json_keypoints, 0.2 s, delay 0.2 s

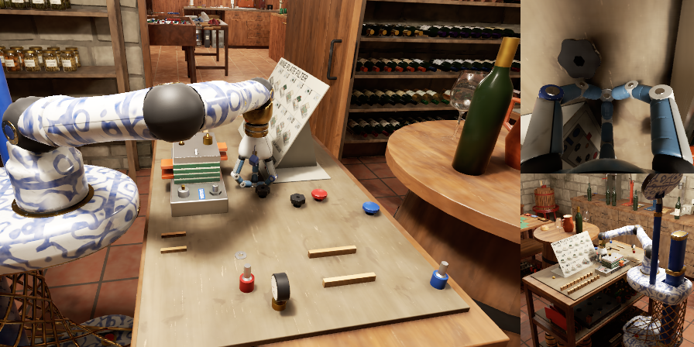R 525 67 11, -1 0 -100, -70 71 1, 17, tips 0 -18 132, 14 8 132, -14 8 132. Base. Camera 332 -765 479, 22 87 -45, 97 -22 4
{"arm": {"points": [525.4, 66.6, 131.2, 537.6, 53.8, 11.1, 511.6, 80.1, 11.4], "thumb": [0.0, -17.6, 132.2], "index": [13.9, 7.6, 132.4], "middle": [-14.0, 7.8, 132.4]}, "base": [0.0, 0.0, 0.000]}

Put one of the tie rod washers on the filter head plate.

{"arm": {"points": [525.5, 66.6, 134.8, 532.5, 59.1, 14.7, 517.0, 74.7, 14.9], "thumb": [0.0, -14.5, 130.5], "index": [9.0, 5.7, 129.8], "middle": [-10.1, 5.6, 129.6]}}
